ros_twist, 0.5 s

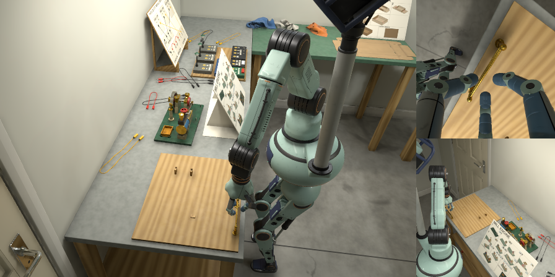R 228 404 938, 0 0 -100, 100 -1 0, 26, tips 0 -21 146, 18 10 146, -18 10 146. Base. Camera 266 1120 1853, 8 -76 -65, -99 -12 3

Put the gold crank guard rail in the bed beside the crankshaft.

twist: {linear: {x: 0.001, y: -0.001, z: -0.065}, angular: {x: 0.00, y: 0.00, z: 0.02}}
gripper: {position: 0.026}
thumb: {thumb_x: 0.000, thumb_y: 0.000, thumb_z: 0.000}
index: {index_x: 0.000, index_y: 0.000, index_z: 0.000}
middle: {middle_x: 0.000, middle_y: 0.000, middle_z: 0.000}
cmd_vel: {linear: {x: 0.000, y: 0.000}, angular: {z: 0.000}}
